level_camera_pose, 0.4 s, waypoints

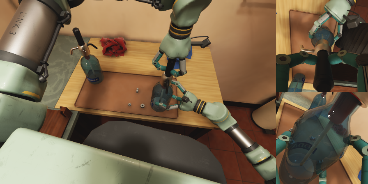R 131 545 348, -80 20 56, 57 -2 82, 106, tips 0 -72 145, 48 28 148, -47 29 147. L 114 370 338, 0 100 0, 52 0 -85, 21, tips 0 21 132, 15 -8 132, -14 -8 132. Base. Head 14 57. Camera 1469, 0 84 54, 100 0 0
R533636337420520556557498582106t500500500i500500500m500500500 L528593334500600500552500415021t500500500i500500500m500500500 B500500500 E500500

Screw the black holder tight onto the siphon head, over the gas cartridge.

R533637337420520556557499582091t501543498i480473494m509474497 L529593334501600500452500412006t500491495i487508491m513506491
